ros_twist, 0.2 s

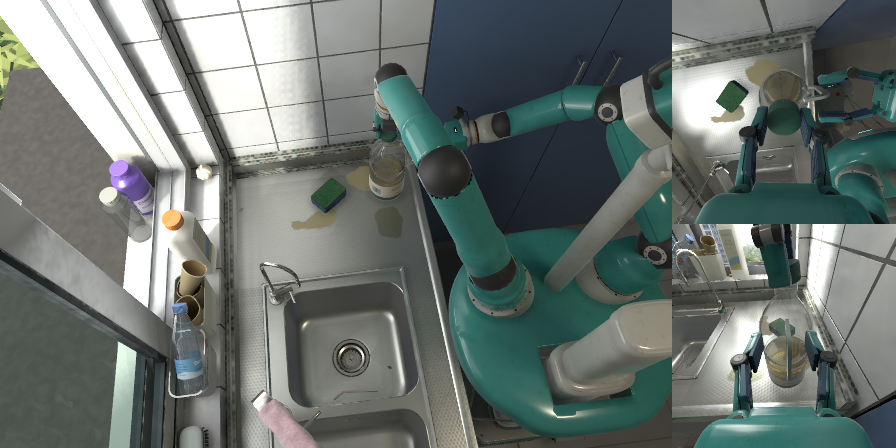R 450 294 1003, 3 98 -21, 100 -3 0, 54. L 453 368 1069, 16 -3 -99, -19 -98 0, 40. Camera -353 531 2125, 47 0 -88, -11 -99 -6

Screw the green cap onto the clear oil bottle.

right_twist: {linear: {x: -0.003, y: 0.003, z: -0.002}, angular: {x: 0.00, y: 0.00, z: 0.00}}
right_gripper: {position: 0.054}
left_twist: {linear: {x: 0.008, y: -0.002, z: -0.013}, angular: {x: 0.13, y: 0.58, z: 0.00}}
left_gripper: {position: 0.031}
